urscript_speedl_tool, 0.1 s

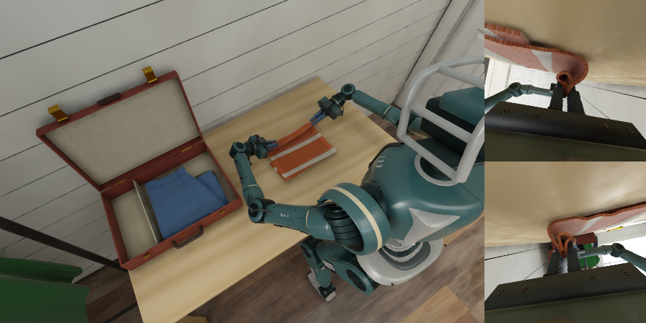R 261 954 827, -79 43 -43, 49 1 -87, 8. L 65 956 706, 79 43 44, -49 -1 87, 9. Base. Camera 1006, -8 84 54, 100 9 0

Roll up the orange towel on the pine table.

speedl(in_tool([-0.067, 0.020, -0.035, 0.05, -0.22, 0.00]), a=5) # right
rq_move(240) # right
speedl(in_tool([-0.072, -0.009, -0.026, 0.00, -0.23, 0.00]), a=5) # left
rq_move(240) # left
set_base([0.000, 0.000, 0.00])
